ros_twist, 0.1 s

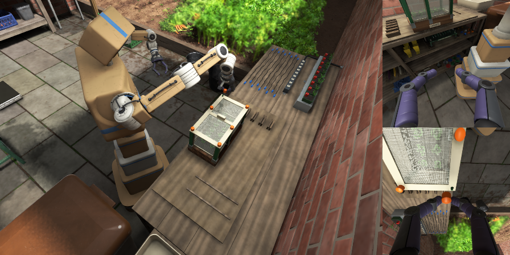R 597 -162 311, 27 19 -94, -50 86 4, 14, tips 0 -15 146, 0 15 146. L 371 343 144, 1 -86 -51, -100 -1 0, 38, tips 0 28 146, 0 -27 146. Base. Camera 11 -858 1073, 29 54 -79, 90 -42 4

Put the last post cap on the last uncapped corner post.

right_twist: {linear: {x: 0.052, y: 0.114, z: -0.151}, angular: {x: -0.05, y: -0.10, z: 0.00}}
right_gripper: {position: 0.000}
right_thumb: {thumb_x: 0.000, thumb_y: 0.000, thumb_z: 0.000}
right_index: {index_x: 0.000, index_y: 0.000, index_z: 0.000}
left_twist: {linear: {x: 0.002, y: 0.003, z: -0.001}, angular: {x: 0.00, y: 0.00, z: 0.00}}
left_gripper: {position: 0.039}
left_thumb: {thumb_x: 0.000, thumb_y: 0.000, thumb_z: 0.000}
left_index: {index_x: 0.000, index_y: 0.000, index_z: 0.000}
cmd_vel: {linear: {x: 0.000, y: 0.000}, angular: {z: 0.00}}
